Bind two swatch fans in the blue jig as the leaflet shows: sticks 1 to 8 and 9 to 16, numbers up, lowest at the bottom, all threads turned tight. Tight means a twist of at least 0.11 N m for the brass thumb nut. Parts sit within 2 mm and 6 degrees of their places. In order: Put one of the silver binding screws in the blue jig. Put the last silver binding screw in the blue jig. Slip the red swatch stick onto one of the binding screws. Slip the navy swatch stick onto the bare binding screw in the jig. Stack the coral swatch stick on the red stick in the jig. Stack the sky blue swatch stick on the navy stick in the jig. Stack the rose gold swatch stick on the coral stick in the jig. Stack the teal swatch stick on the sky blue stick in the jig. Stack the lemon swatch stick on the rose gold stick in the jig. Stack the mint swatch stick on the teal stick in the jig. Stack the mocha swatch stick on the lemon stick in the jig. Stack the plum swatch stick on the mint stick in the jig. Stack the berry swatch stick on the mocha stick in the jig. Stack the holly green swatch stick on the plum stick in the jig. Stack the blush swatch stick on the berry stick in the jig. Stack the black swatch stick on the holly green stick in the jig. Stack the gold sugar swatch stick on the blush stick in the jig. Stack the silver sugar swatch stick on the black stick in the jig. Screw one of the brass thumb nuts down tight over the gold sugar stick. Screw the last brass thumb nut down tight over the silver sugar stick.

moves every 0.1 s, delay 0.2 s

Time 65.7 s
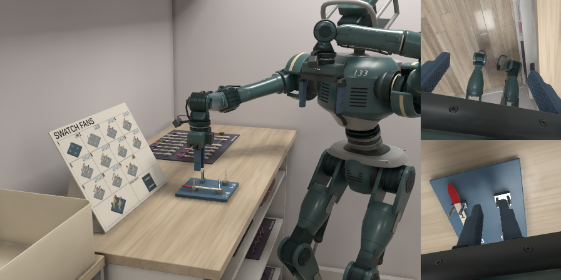C516 R492630646499600499529501596024e516588714 L580575606501600500428500569110e653532595

R483504553500500499503
R482504554
R483504553
R482504554
R482504553
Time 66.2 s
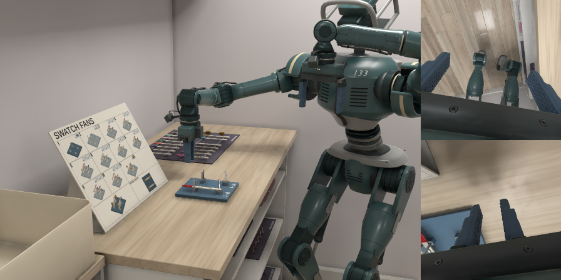C516 R483632674499600499529501596027e512589741 L580575606501600500428500569110e653532595

R482504554
R483504554501500500500
R483504553
R482504554
R482503554
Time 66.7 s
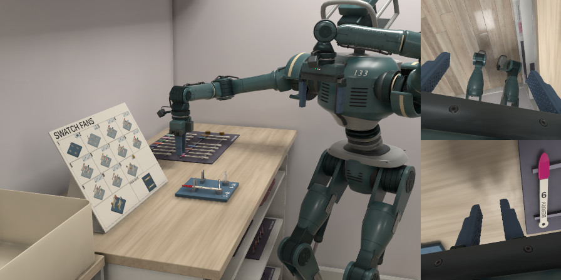C516 R474634702499600499529501596027e515586763 L580575606501600500428500569110e653532595

R482503554500500500503
R483504554
R483504553
R483503551501501500500
R484503548
